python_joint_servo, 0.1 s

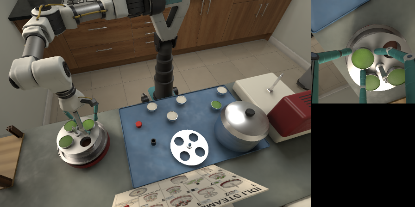R joints 118 81 -115 79 -87 91 -120, 478 -566 128, 0 0 -100, 45 -89 0, 59, tips 0 -37 199, 31 19 200, -31 17 200. Torso joints 339. Base. Camera 922 -424 734, -58 21 -79, 36 93 -1
arm.servo_j([2.061, 1.417, -2.000, 1.387, -1.513, 1.590, -2.087])
arm.gripper.move(0.059)
arm.move_thumb(0.000, -0.037, 0.199)
arm.move_index(0.031, 0.019, 0.200)
arm.move_middle(-0.031, 0.017, 0.200)
torso.move(0.339)
base.move(0.000, 0.000, 0.000)

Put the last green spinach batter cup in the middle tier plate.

arm.gripper.move(0.064)
arm.move_thumb(0.000, -0.038, 0.199)
arm.move_index(0.033, 0.020, 0.200)
arm.move_middle(-0.033, 0.019, 0.200)
